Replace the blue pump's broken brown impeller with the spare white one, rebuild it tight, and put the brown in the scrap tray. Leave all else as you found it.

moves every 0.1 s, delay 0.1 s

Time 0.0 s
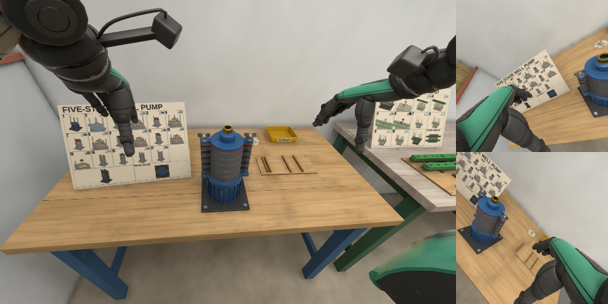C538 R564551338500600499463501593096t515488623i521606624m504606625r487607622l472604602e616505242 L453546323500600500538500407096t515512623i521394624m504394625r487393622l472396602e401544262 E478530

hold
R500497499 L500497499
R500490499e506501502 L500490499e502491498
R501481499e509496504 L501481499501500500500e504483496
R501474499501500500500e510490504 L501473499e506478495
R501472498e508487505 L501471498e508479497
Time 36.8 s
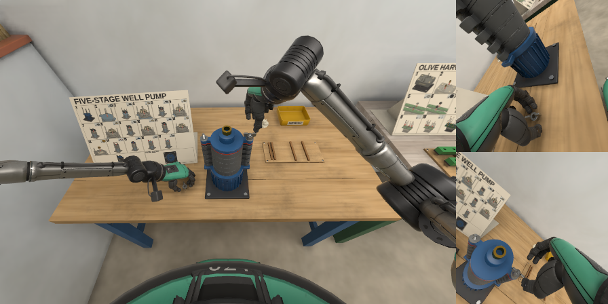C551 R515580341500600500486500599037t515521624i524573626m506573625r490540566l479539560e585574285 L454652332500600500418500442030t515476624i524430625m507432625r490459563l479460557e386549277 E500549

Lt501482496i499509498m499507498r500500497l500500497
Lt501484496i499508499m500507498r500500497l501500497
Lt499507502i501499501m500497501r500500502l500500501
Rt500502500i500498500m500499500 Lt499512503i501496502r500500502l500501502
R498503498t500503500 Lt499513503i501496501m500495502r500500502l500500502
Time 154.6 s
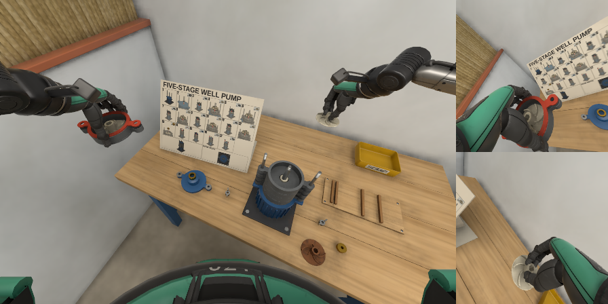C551 R577588361500600500502500600011t516535624i524559625m506563625r490543556l478542551e620530263 L424575334500600509500509400094t515504625i521396624m504395626r487397622l472399604e369533239 E500549

R453459488500489500500e495488508
R457462489499490500500
R466470491499493500500
R478480494499495500500
R490490497t498508498i499497499m501493497
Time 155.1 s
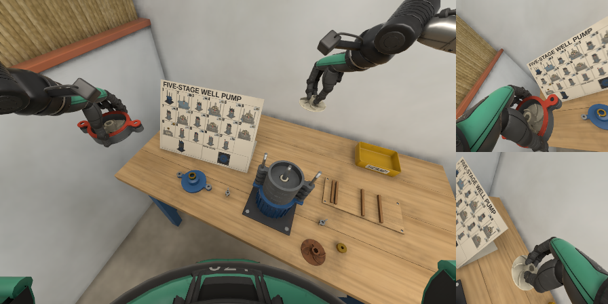C551 R557570355501600500487500599011t515535624i524559625m506563625r490543556l478542551e618524267 L424575334500600509500509400094t515504625i521396624m504395626r487397622l472399604e370533239 E500549

hold
R500500500500500501500
R500500500t499510497m500494497
hold
B500500499
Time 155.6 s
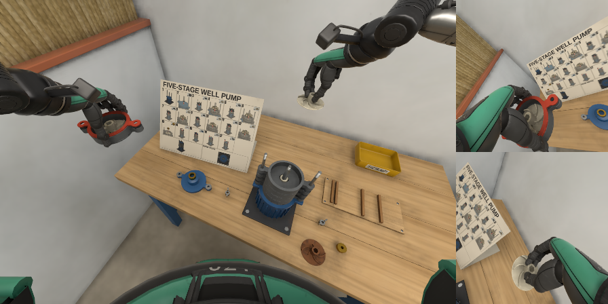C551 R555568355500600500485500599012t514533624i523558625m507563625r490543556l478542551e617523268 L424575334500600509500509400094t515504625i521396624m504395626r487397622l472399604e369533239 E500549

B498500492
B495501478
B490502462
Rt501510498i500498500 B487503448
B484503436
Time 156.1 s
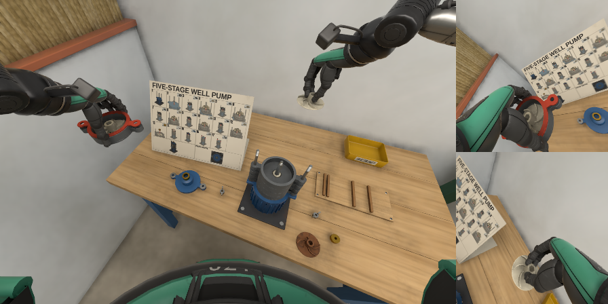C551 R555569355500600500485500599012t514534624i523558625m507563625r490543556l478542551e617523270 L424576334500600509500509400094t515504625i521396624m504395626r487397622l472399604e369533237 E500549

B483504428
B482504425
B482504426
B483503430
B485503439
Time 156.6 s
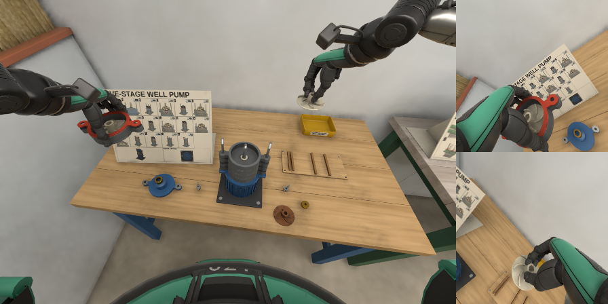C551 R555568355500600500485500599012t515534625i524559625m507563625r490543556l478542551e616523271 L424575334500600509500509400094t515504625i521396624m504395626r487397622l472399604e369533237 E500549

B488502452
B492501467
B496501483
hold
hold
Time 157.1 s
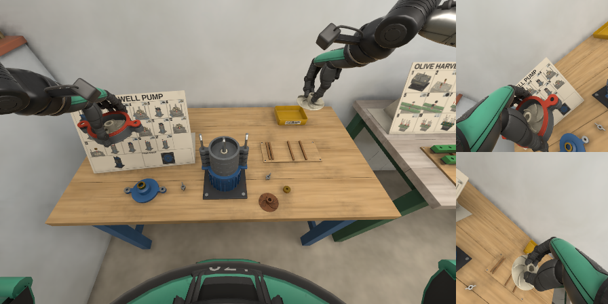C551 R555568355500600500485500599012t515534625i524559625m507563625r490543556l478542551e617523268 L424575334500600509500509400094t515504625i521396624m504395626r487397622l472399604e369533239 E500549

hold
hold
hold
R492502497500499500500
R481506496500497500500
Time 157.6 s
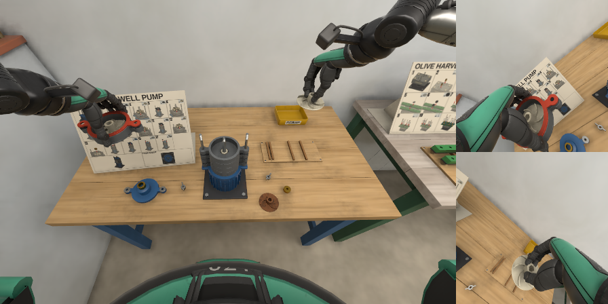C551 R555568355500600500485500599012t515534625i524559625m507563625r490543556l478542551e617523268 L424575334500600509500509400094t515504625i521396624m504395626r487397622l472399604e369533239 E500549

R466512492500495500500
R455515489500494500500
R446514486500492500500
R442511484500492500500e478495528
R440508483501491500500e475493529
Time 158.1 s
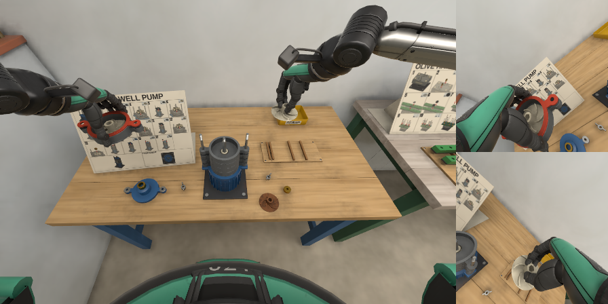C551 R534575350500600500475500597012t515534625i524559625m507563625r490543556l478542551e612524275 L424575334500600509500509400094t515504625i521396624m504395626r487397622l472399604e369533239 E500549

R440506483501491500500e472493529
R439504482500491500500e468494530 Lt498484502i500503501r502505501
R441505482500492500500e466497529
R448505485500493501500e466499525
R459510488500494501500t501510496m499493497e472502520
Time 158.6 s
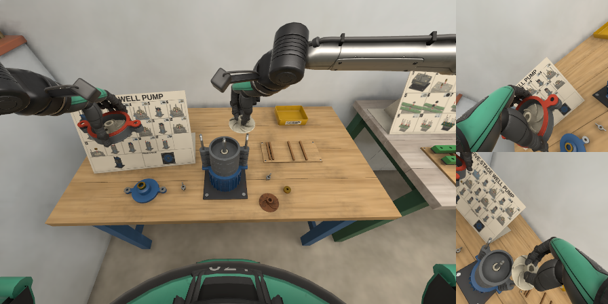C551 R504578341501600500461500592012t515534625i524559625m507563625r490543556l478542551e597521291 L424575334500600509500509400094t514504625i521396624m504395626r488397622l472399604e369533239 E500549

R475513493
R488515496
R497514498500499500500
R500510499t499509498i499497499
hold
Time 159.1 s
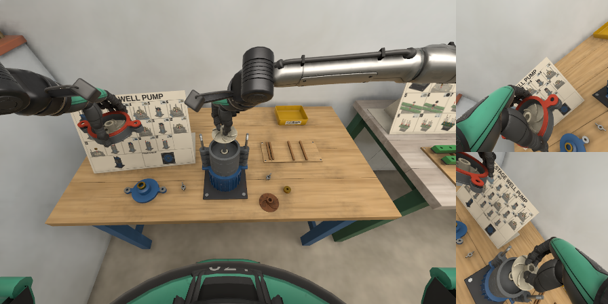C551 R494585338500600500456500590012t516534624i524559625m506563625r490543556l478542551e588523297 L424575334500600509500509400094t514504625i521396624m504395626r488397622l472399604e369533239 E500549

hold
R500499500
hold
hold
R500500500500498501500
R500500500499496501500 Lt500484502r501505501
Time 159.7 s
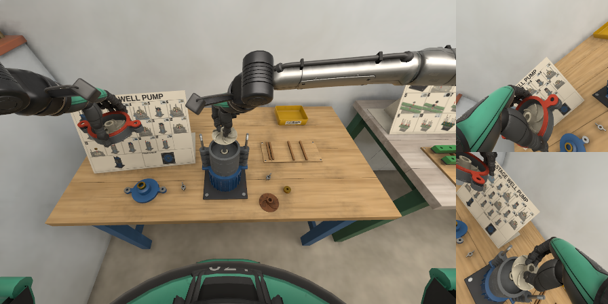C551 R494585338500600500456500590012t516534625i524559625m506563625r490543556l478542551e589523297 L424575334500600509500509400094t514504625i521396624m504395626r488397622l472399604e369533239 E500549

R500500500499493501500
R500500500499491500500
R500501500499490501500
R500501500499490501500
R500501500499491501500
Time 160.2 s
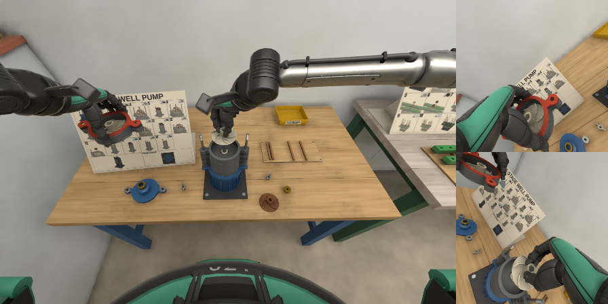C551 R494586338499600498442501582012t516534625i524559625m506563625r490543556l478542551e591525296 L424575334500600509500509400094t515504625i521395624m504395626r488397622l472399604e369533239 E500549

R500500499500494501500
R500500500500497501500t498509497m500494498
hold
hold
hold
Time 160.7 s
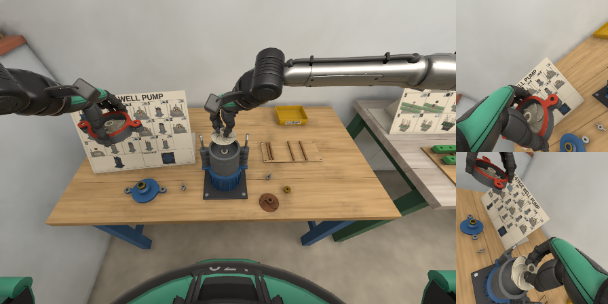C551 R494586338498600498438500578012t515534624i524559625m506563625r490543556l478542551e592525295 L424575334500600509500509400094t515504625i521395624m504395626r488397622l472399604e369533239 E500549

R500500499500501499500
R500500499501503499500
R500501499501504499500
R500503499
R500505499500501500500e498500501 Lt498485502
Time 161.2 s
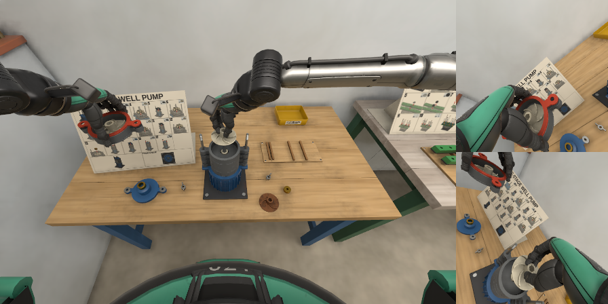C551 R494586338499600499441500581012t515534624i524559625m506563625r490543556l478542551e591525295 L424575334500600509500509400094t515504625i521395624m504395626r488397622l472399604e369533239 E500549

R500506499e500498500
R500506500
R500506500
R501506500
R501505499
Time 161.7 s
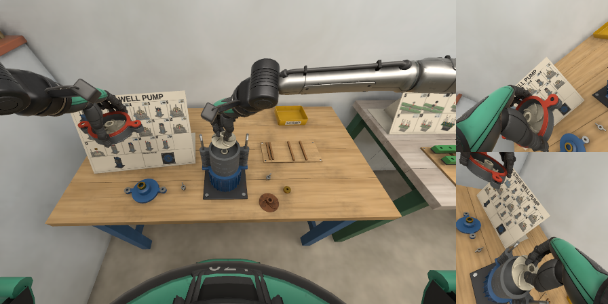C551 R494590338499600499441501581012t515534624i524559625m506563625r490543556l478542551e591526296 L424576334500600509500509400094t515504625i521395624m504395626r488397622l472399604e369533239 E500549

R500505500
R500506500
R500506500
R500506499
R500506500
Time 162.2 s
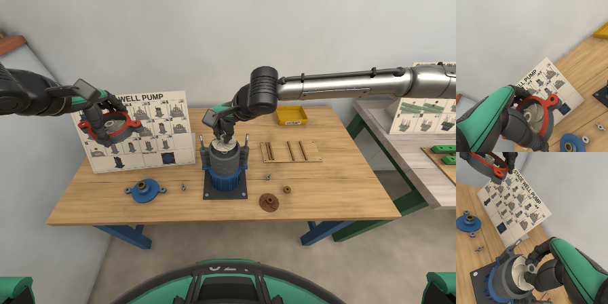C551 R494593338499600499441501581012t515534624i524559625m506563625r490543556l478542551e591527296 L424576334500600509500509400094t515504625i521395624m504395626r488397622l472399604e369533239 E500549

R500506500
R500505500
R500505500
R500506500
R500506500
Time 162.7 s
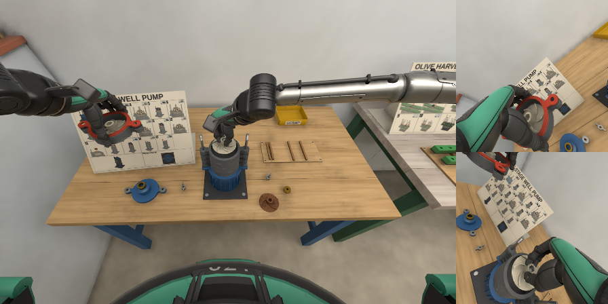C551 R494596338499600499441500581012t515534624i524559625m506563625r490543556l478542551e590529296 L424576334500600509500509400094t515504625i521395624m504395626r488397622l472399604e369533239 E500549

R500506500
R500506500
R500506500
R500506500
R500505500
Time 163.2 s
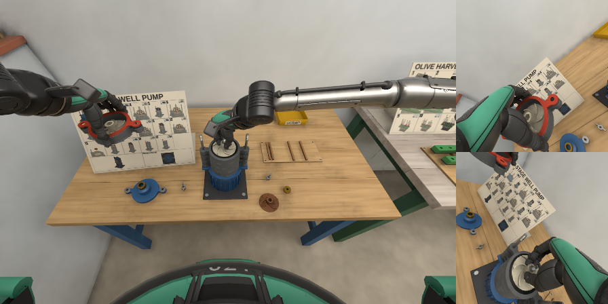C551 R494599338499600499441501581012t514534624i524558625m506563625r490543556l478542551e590531297 L424576334500600509500509400094t515504625i521395624m504395626r488397622l472399604e369533239 E500549

R500505500
R500506500
R500506500
R500506500
R500505500
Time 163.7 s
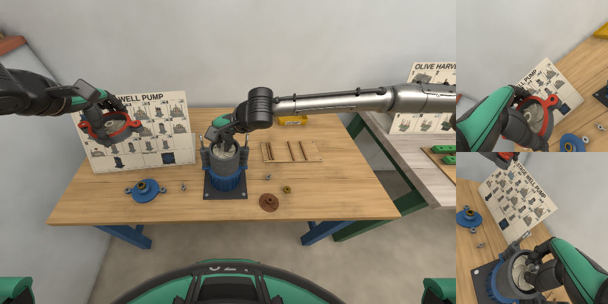C551 R494602338499600499441501581012t514534624i524558625m506563625r490543556l478542551e590532297 L424576334500600509500509400094t515504625i521395624m504395626r488397622l472399604e369533239 E500549

R500506500
R500506500 Lt497484502m501509501r500505501
R500500500t501510497
R501499500t501511497m500493498
hold
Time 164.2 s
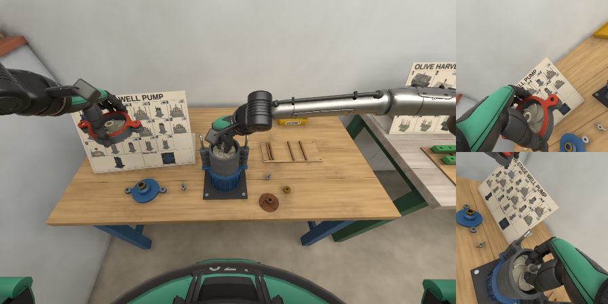C551 R494603338499600499441500581012t515534624i524558625m506563625r490543556l478542551e590533297 L424576334500600509500509400094t514504625i521396624m505395626r487397622l472399604e369533239 E500549

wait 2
Lt499484502i500503501m500509501
Rt500510497m499494497
Rt500504499i500499500m500497499
Rt500499500i500501500m501500500
Rt500499500m501501500
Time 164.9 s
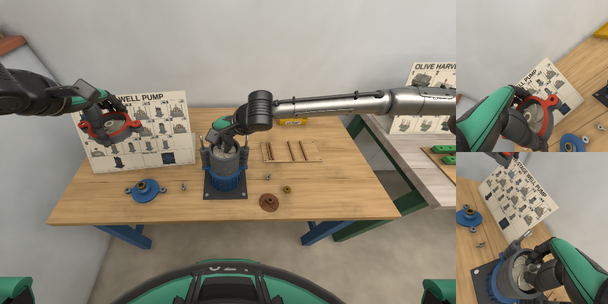C551 R494603338499600499441500581012t515534624i524559625m506563625r490543556l478542551e590533297 L424576334500600509500509400094t514504625i521395624m504395626r487397622l472399604e369533239 E500549

Rt500498500i500502500m500502500
Rt500498500i500503500m500502500
Rt500496500i500504500m500504500 Lt500485502
Rt500495500i500506500m500504500r500498504l501498503
Ri500505500m499502500r500499503l500499503
Rm499500500r500498507l501498505
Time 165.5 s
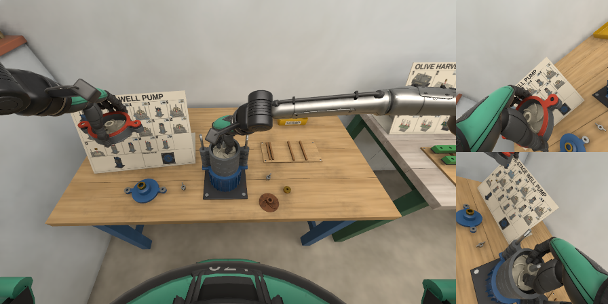C551 R494604338499600499441500581022t515529625i524564625m507568625r490542557l478542552e590533297 L424576334500600509500509400094t515504625i521395624m504395626r487397622l472399604e369533239 E500549

Rr500500504l500499503
Rr500500504
Rr500500502l500500502
Rr500500502
Rr500500502
Rl500500502
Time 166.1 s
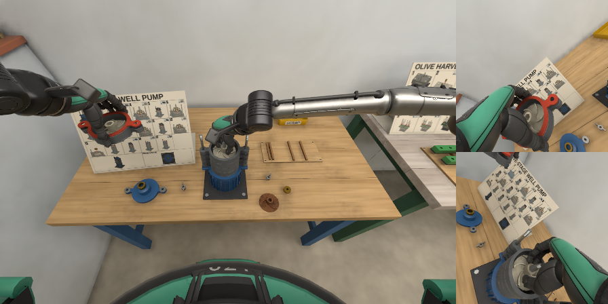C551 R494604338499600499441500581026t515527625i524567625m506568625r490541565l478540558e590533297 L424576334500600509500509400094t515504625i521395624m504395626r487397622l472399604e369533239 E500549

R500497500r500499501
R500493499r500499501l501500501
R500486499
R500480500
R500473500
R501467500
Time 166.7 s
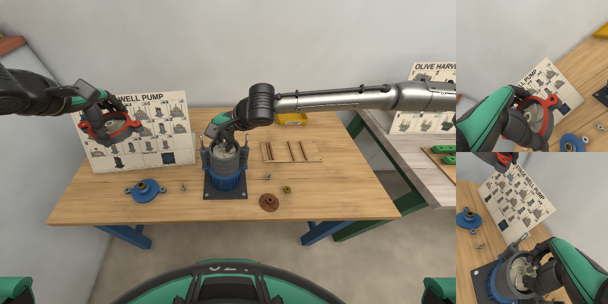C551 R494599338499600499441500581026t515527625i524567625m506568625r490540566l479540559e590531296 L424576334500600509500509400094t515504625i521395624m504395626r487397622l472399604e369533239 E500549

R505464499e505480495 L504500500
R511466498500499500500t500499500i500501500 L509500500
R523473496500498500500t500493500i500507500m500506500 L519501501
R537481495500497500500t500492500i500508500m500507500 L529502502500500501500
R551490494500495499500i500506500 L540503503
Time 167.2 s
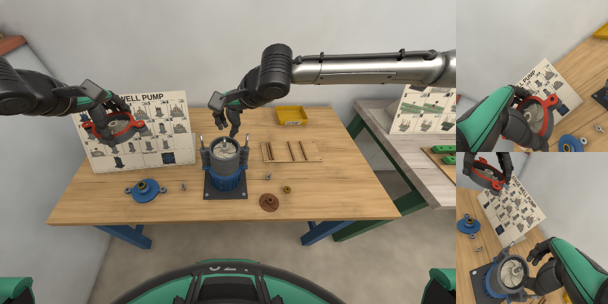C551 R501582337499600499440500580033t515523625i524571625m506571625r490540566l479540559e600524290 L429576335500600509500509400094t515504625i521395624m504395626r487397622l472399604e371532245 E500549

R561497493500494499500 L548503503
R565502491500494500500 L552502503
R566503491500494500500e539509446 L552501503e522497552
R561508491500494499500e530508449 L552500504
R555515492500494499500 L551499503
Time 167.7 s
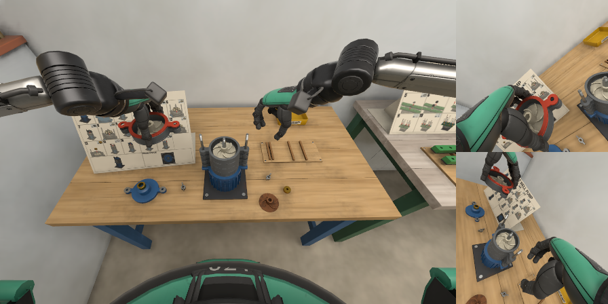C551 R528581333499600500433499574041t515519625i524575625m506575625r490540566l479540559e616527270 L451578336499600509500509400094t515504625i521395624m504395626r487397622l472399604e376532265 E500549

R544529492500494499500 L552500503t498485502m500509501r501505501
R534540494499494499500 L552499504
R523552495499494499500 L552500504e544497542
R516560495500494500500 L552500503e545496537
R512565494500494500500 L547501503
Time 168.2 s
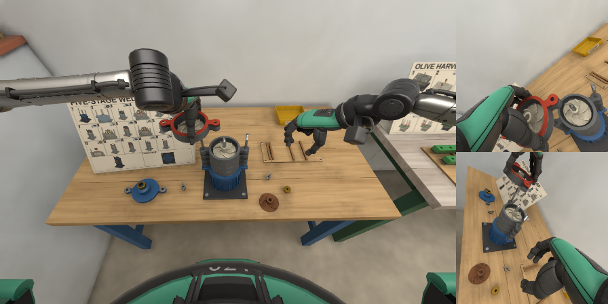C551 R549600330500600500425500566041t515519625i524575625m506575625r490540566l479540559e623534254 L480578338499600508500508400094t515504625i521395624m504395626r487397622l472399604e399531292 E500549

R511565495500494500500 L541503502
R510564495500495500500 L530507501
R508560495501495500500 L520509501
R506552496501496499500e493512516 L510509501
R504542498 L504507500
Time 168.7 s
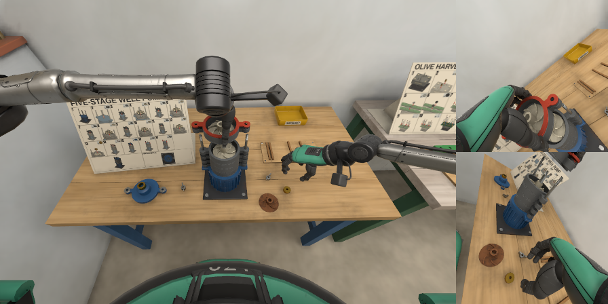C551 R554629328500600499419500559041t515519625i524575625m506575625r490540566l479540559e621540258 L496581339499600508500508400094t515504625i521395624m504395626r487397622l472399604e411533300 E500549

R503528500501499500500 L500505499
R501517499
R500508500
R500503499
hold
